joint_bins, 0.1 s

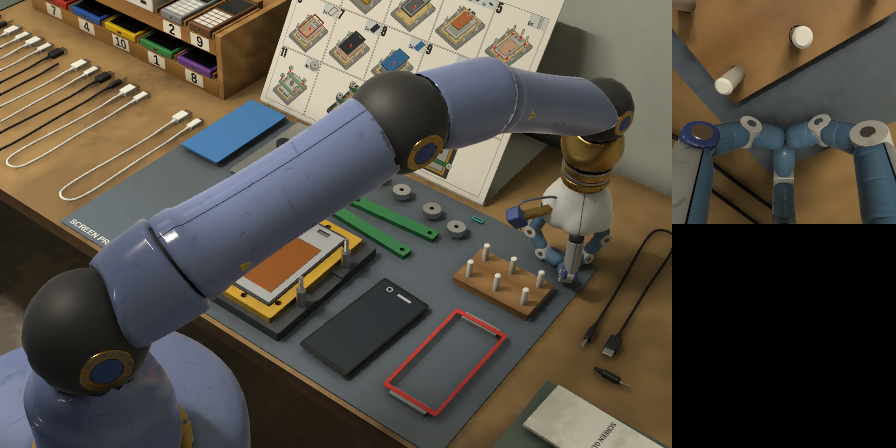R joints 23 63 10 53 -10 65 -44, 653 -196 0, 0 0 -100, 86 51 0, 4, tips 0 -9 132, 9 5 132, -9 5 132. Torso joints 474. Base. Camera -268 -530 865, 60 47 -65, 63 -78 2

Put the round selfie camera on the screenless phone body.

128 127 128 128 128 129 128 0 128 128 128 128 128 128 128 128 128 128 128 128 128
